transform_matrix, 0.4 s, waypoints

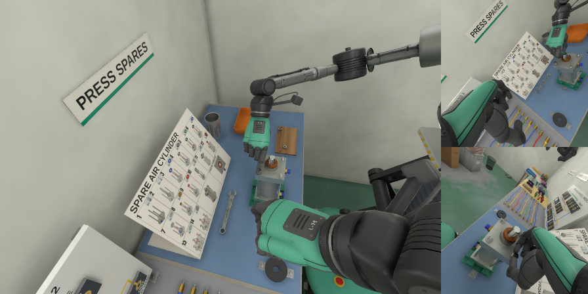R 511 8 182, -2 1 -100, -3 100 1, 3, tips 18 33 106, 18 59 107, 6 43 73, -10 40 65, -21 40 58. L 439 322 362, 1 0 -100, -91 42 -1, 32, tips 16 -15 108, 16 -79 108, 6 -43 74, -10 -40 66, -21 -39 59. Base. Camera 475 453 729, 25 -63 -74, -96 -26 -10
right matrix: -0.999 -0.030 -0.015 0.511 -0.030 0.999 0.012 0.008 0.015 0.013 -1.000 0.182; gripper: 0.003; thumb: 0.018 0.033 0.106; index: 0.018 0.059 0.107; middle: 0.006 0.043 0.073; ring: -0.010 0.040 0.065; little: -0.021 0.040 0.058
left matrix: -0.416 -0.909 0.009 0.439 -0.909 0.416 0.003 0.322 -0.006 -0.007 -1.000 0.362; gripper: 0.032; thumb: 0.016 -0.015 0.108; index: 0.016 -0.079 0.108; middle: 0.006 -0.043 0.074; ring: -0.010 -0.040 0.066; little: -0.021 -0.039 0.059
base: 0.000 0.000 0.000

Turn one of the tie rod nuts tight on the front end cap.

right matrix: -0.809 0.588 -0.012 0.512 0.588 0.809 0.009 0.006 0.015 0.000 -1.000 0.182; gripper: 0.000; thumb: 0.019 0.043 0.102; index: 0.020 0.051 0.104; middle: 0.006 0.043 0.069; ring: -0.010 0.040 0.061; little: -0.021 0.040 0.055
left matrix: -0.416 -0.909 0.009 0.439 -0.909 0.416 0.003 0.322 -0.007 -0.007 -1.000 0.362; thumb: 0.016 -0.014 0.108; little: -0.021 -0.039 0.060
